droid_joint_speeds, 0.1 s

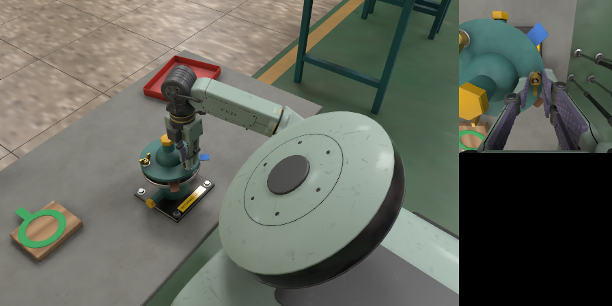R joints 86 110 -68 105 -64 105 111, 603 -202 188, 0 0 -100, -99 -10 1, 20. Torso joints 592. Base. Camera -15 302 1004, 48 -52 -71, -74 -67 0

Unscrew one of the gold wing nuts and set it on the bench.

[0.00, -0.01, -0.01, 0.02, -0.01, -0.01, 0.01, 0.83, 0.000, 0.000, 0.000, 0.00]
